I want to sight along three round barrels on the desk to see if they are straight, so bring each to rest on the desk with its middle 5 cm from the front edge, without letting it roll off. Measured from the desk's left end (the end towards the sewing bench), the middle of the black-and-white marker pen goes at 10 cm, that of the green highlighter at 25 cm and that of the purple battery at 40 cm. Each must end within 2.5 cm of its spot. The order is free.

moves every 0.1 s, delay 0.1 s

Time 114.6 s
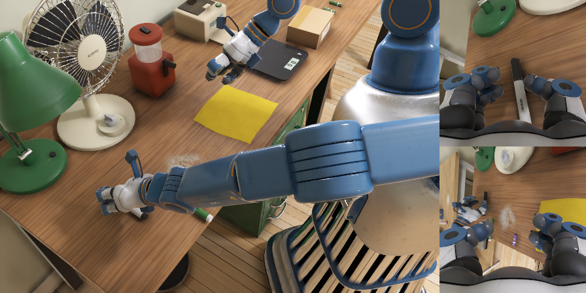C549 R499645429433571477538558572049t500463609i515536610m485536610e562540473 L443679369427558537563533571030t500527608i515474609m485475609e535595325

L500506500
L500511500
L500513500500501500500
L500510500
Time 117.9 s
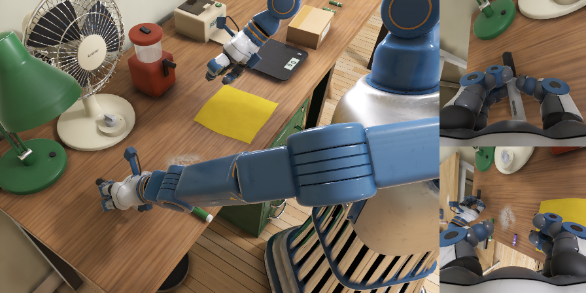C549 R499645429433571477538558572049t500463609i515536610m485536610e562540473 L443676370428558539564533569005t500515607i515491609m485483610e535595323

L507500487
L513500476
L517501466
L519501461m503504498e513494467
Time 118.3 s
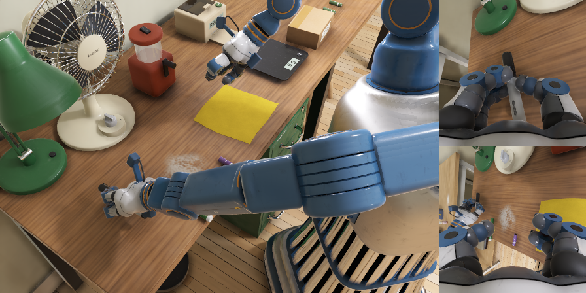C549 R499645429433571477538558572049t500463609i515536610m485536610e562540473 L447677362428558538564534569005t500515607i515491609m485483610e538593314

L521501460e516495465
L521502461500499500500e518499464
L519504463i500501499m502504497e519505465
L514508472e516509473
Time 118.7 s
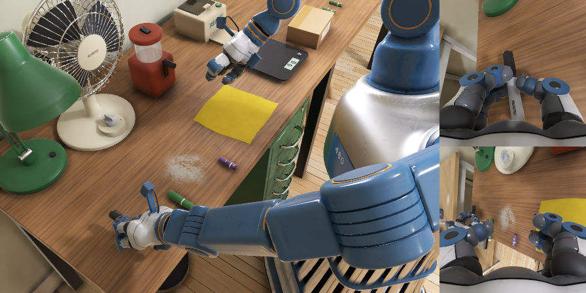C549 R499645429433571477538558572049t500463609i515536610m485536610e561540473 L456678344427558537563534570006t500515607i515491609m486483610e546592299

L510513481t500499499i500501500e510513483
L505515491i500500501
L501513497
L500509500
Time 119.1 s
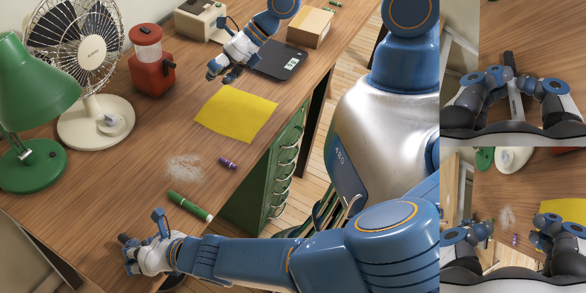C549 R499645429433571477538558572049t500463609i515536610m485536610e561540473 L460683337427558538563534570006t500515607i515491610m486483610e549598294

L501505501
L500501500
hold
hold
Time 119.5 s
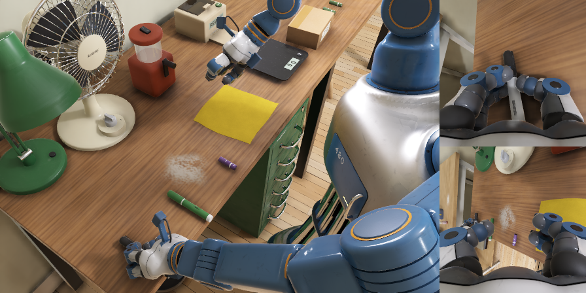C549 R499645429433571477538558572049t500463609i515536610m485536610e561540473 L460685337427558538563534570006t500516607i515491610m486484610e549599294

hold
Lt500499500m501502499
L500498500t500499500m500501500
Lt500501500i500498498m500499500
L501498500t500502500i500497499m500498500
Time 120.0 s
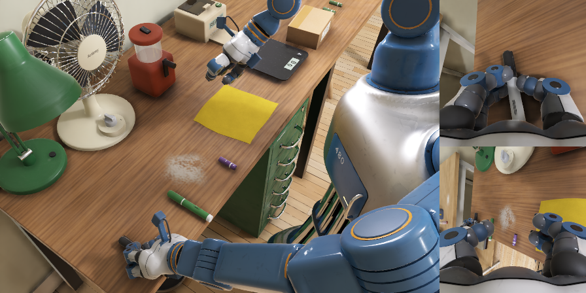C549 R499645429433571477538558572049t500463609i515536610m485536610e561540473 L459685337427558538563534570006t500516608i515491610m486483610e549599294

L501498500t500503500i500496499m500497500
Lt500504500i500495500m500497500
Lt500509500i500487501m500492500
Lt500509500i500487500m499493499
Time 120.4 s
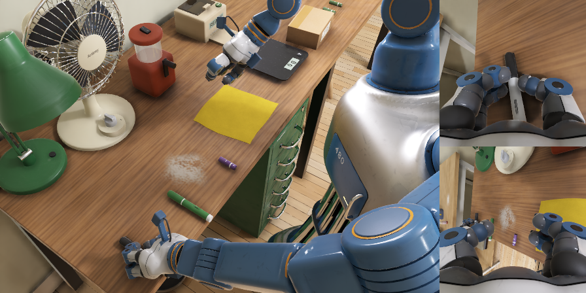C549 R499645429433571477538558572049t500463609i515536610m485536610e561540473 L460684337427558538563534570015t500520608i515486609m486480610e549598294

hold
Li500493500
L500498500t500503500i500495501m500498500
L500495500t500507500i500491501m500493500
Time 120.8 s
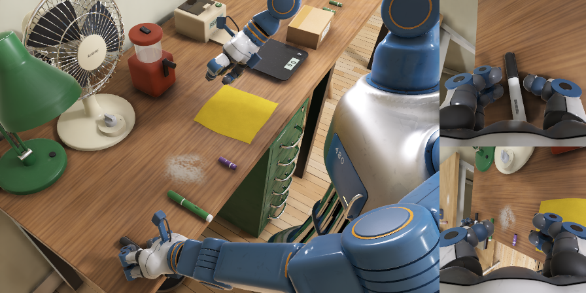C549 R499645429433571477538558572049t500463609i515536610m485536610e561540473 L460684337427558538563534570029t500527608i515476609m485474609e549598294

L500489500t500512502i500487502m500488502
L501481499t500516506i500484505m500483506
L503475496t500514507i500486506
L507471491t500510505i500490505m500491504
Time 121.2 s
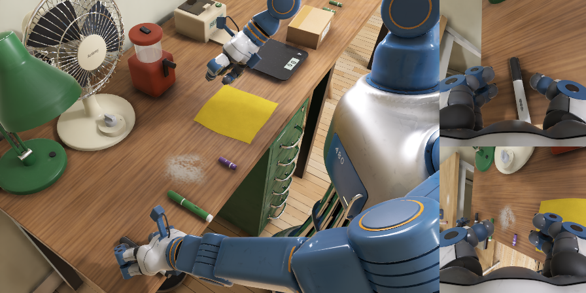C549 R499645429433571477538558572049t500463609i515536610m485536610e561540473 L460677336427558538563534570056t500540612i515462613m485461614e550591293

L510469485t500507503i500493504m500493503
L513468480
L514467478i500497501
L514468478
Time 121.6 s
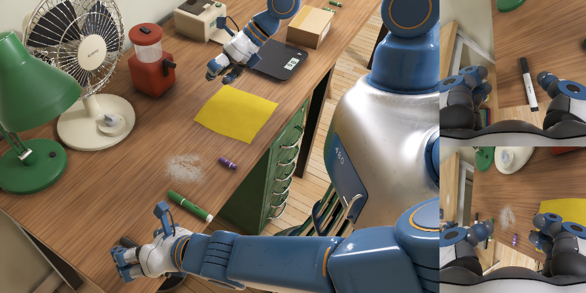C549 R499645429433571477538558572049t500463609i515536610m485536610e561540473 L465662328427558537563534570069t500547615i515455617m485455617e559581285

L512472481
L508480487
L505488493
L502495497
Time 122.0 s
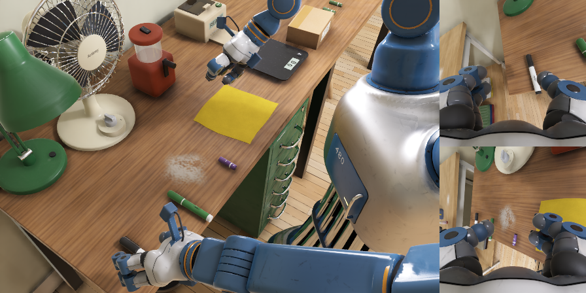C549 R499645429433571477538558572049t500463609i515536610m485536610e561540473 L470653322428558537563534570070t500547615i515455617m485454617e568577279

hold
hold
hold
L501500500
